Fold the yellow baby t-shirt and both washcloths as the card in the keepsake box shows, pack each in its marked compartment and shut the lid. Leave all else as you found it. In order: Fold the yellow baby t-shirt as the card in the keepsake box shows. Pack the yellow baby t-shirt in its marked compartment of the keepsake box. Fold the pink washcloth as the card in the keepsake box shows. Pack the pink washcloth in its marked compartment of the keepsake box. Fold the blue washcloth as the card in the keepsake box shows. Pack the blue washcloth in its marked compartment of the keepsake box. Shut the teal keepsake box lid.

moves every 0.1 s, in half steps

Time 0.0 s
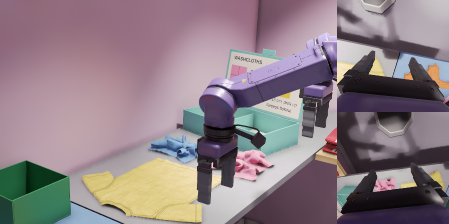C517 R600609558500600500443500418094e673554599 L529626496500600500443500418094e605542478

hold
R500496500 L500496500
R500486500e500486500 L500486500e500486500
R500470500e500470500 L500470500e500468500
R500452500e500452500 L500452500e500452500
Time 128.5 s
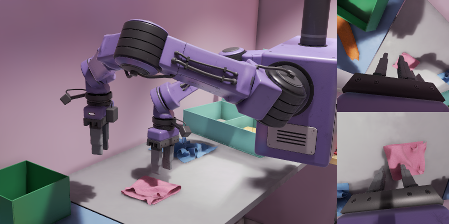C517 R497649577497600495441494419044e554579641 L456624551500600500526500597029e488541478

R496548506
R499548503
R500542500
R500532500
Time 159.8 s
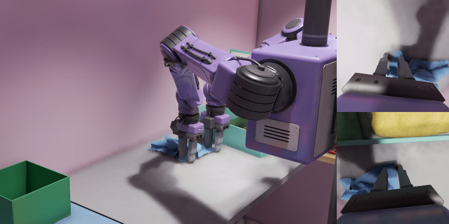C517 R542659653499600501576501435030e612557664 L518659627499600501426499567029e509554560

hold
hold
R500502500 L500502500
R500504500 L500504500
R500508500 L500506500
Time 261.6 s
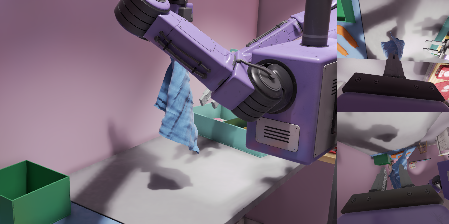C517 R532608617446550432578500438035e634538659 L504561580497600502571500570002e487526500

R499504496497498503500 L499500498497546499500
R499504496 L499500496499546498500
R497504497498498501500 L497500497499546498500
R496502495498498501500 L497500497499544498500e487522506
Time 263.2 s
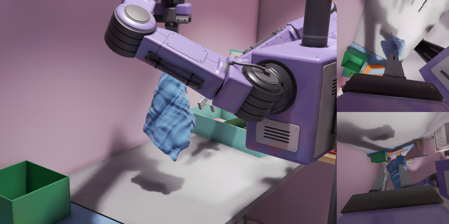C517 R531610614447543427581499441035e632543661 L503561578500600501596500473002e480537503

R496502499497498503500 L499500496498546501500
R497504499 L499500498500544500500
R497502499497500503500 L499500498500544500500
R497502497 L499500496500544500500
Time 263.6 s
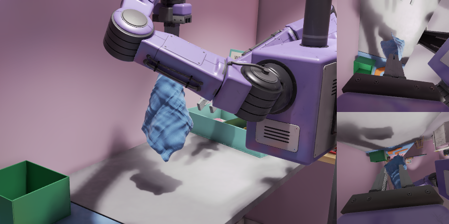C517 R530610614447541426582500442035e631545662 L503561578500600500588500452002e479539504

R495502497497500503500 L499500496500546500500
R495502497497498503500 L499500496500546500500e498506501
R495504497 L497500497500546500500
L497498497500544500500
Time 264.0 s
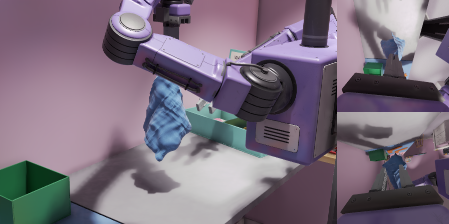C517 R529611614447539425582500442035e630546662 L502561577500600500572500431002e479541504

R497502497498498501500 L499498496500536500500
L499500498500528500500
hold
R500500500498500501500 L500500500500508500500
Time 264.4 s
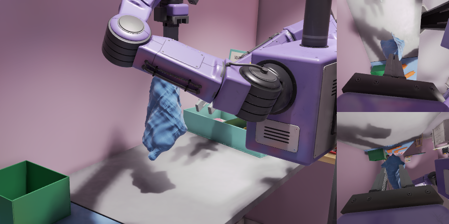C517 R529611613448538424582500443035e629547663 L502561577500600500556500417002e478542505

hold
hold
hold
hold
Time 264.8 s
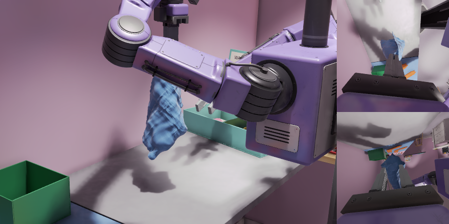C517 R529611614447537424582499443035e629547663 L502561577500600500555500417002e478542505

hold
hold
hold
hold
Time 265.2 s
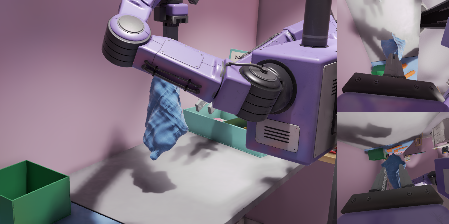C517 R529611614447537424582499443035e629547663 L502561577500600500556500417002e478542505

hold
hold
hold
hold
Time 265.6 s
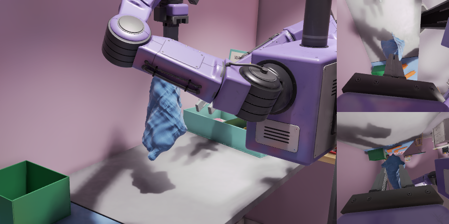C517 R529611614447537424582499443035e629547663 L502561577500600500556500417002e478542505

hold
hold
hold
hold
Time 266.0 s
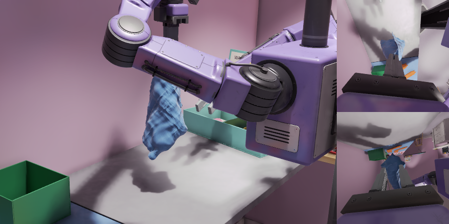C517 R529611614447537424582499443035e629547663 L502561577500600500556500417002e478542505

hold
R490482495500496500500
R478464490499490503500
R465442482497482503500
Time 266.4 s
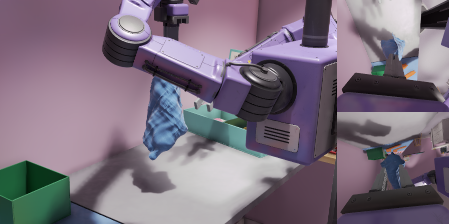C517 R528609613449537422583499445035e628546663 L502561577500600500556500417002e478542505

R458432474497478503500
R457430465494474502500
R457438459495474504500
R462450453495474504500
